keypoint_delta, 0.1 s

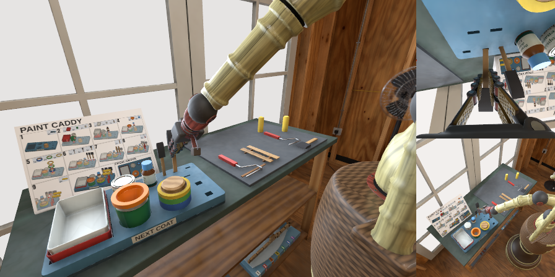R -141 310 654, -44 70 56, -84 -11 -52, 14. Base. Camera 1278, -2 38 93, 100 4 0

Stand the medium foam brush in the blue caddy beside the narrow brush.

R502505488487488504510492519
